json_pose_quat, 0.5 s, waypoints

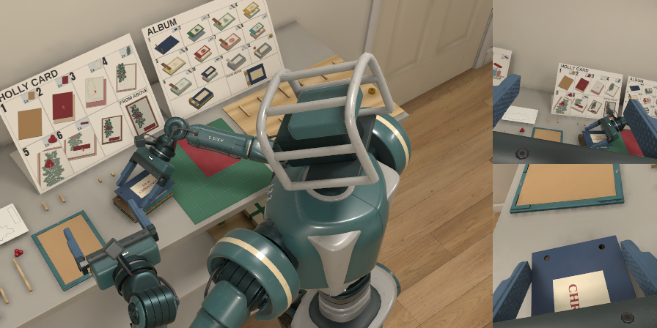R 571 52 876, 8 80 -59, 99 -10 0, 94. L 272 359 1326, 93 -35 -7, -35 -94 1, 110. Base. Camera -358 760 2287, 40 -52 -75, -78 -62 1
{"right": {"position": [0.571, 0.052, 0.876], "rotation": [0.302, -0.663, -0.597, -0.335], "gripper": 0.094}, "left": {"position": [0.272, 0.359, 1.326], "rotation": [0.126, 0.720, -0.126, 0.670], "gripper": 0.110}, "base": [0.000, 0.000, 0.000]}

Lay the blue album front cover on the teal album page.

{"right": {"position": [0.573, 0.062, 0.862], "rotation": [0.300, -0.665, -0.595, -0.337], "gripper": 0.084}}
